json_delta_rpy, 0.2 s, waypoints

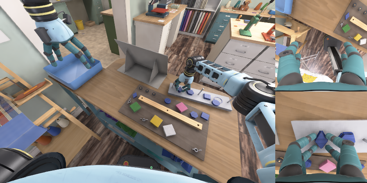R 613 -256 43, 0 0 -100, -25 -97 0, 22, tips 19 -19 131, 19 19 131, -19 19 131, -19 -19 131. L 414 284 363, 0 0 -100, 0 -100 0, 112, tips 19 66 131, 19 -66 131, -19 -66 131, -19 66 131. Base. Camera 130 9 574, 62 7 -78, 11 -99 0

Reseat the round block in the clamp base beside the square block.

{"right": {"position": {"x": -16.7, "y": -32.0, "z": 50.0}, "rotation": {"roll": 0.0, "pitch": 0.4, "yaw": -0.5}, "grip": 0.37, "thumb": {"thumb_x": 0.0, "thumb_y": -10.0, "thumb_z": 0.0}, "index": {"index_x": 0.0, "index_y": 10.0, "index_z": 0.0}, "middle": {"middle_x": 0.0, "middle_y": 10.0, "middle_z": 0.0}, "ring": {"ring_x": 0.0, "ring_y": -10.0, "ring_z": 0.0}}, "left": {"position": {"x": -0.7, "y": -0.3, "z": 0.2}, "rotation": {"roll": 0.0, "pitch": -0.1, "yaw": 0.0}}, "base": {"forward": 0.0, "left": 0.1, "turn_left": 0.1}}
